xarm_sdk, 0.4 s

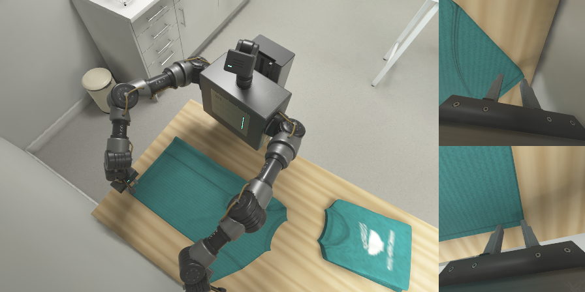R 634 -160 837, 0 0 -100, 99 13 0, 37. L 691 354 837, 0 0 -100, 99 13 0, 36. Base. Camera 616 393 1937, -33 -32 -89, -67 74 -1
right.set_servo_cartesian([634.1, -159.7, 836.5, -179.9, -0.1, 97.3])
right.set_gripper_position(286)
left.set_servo_cartesian([691.4, 354.4, 836.7, 179.9, 0.0, 97.4])
left.set_gripper_position(282)
base.move(0.0, 0.0, 0.0)

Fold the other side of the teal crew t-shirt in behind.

right.set_servo_cartesian([635.7, -161.5, 819.0, -179.9, -0.1, 97.3])
left.set_servo_cartesian([693.1, 351.4, 818.6, 179.9, 0.0, 97.4])
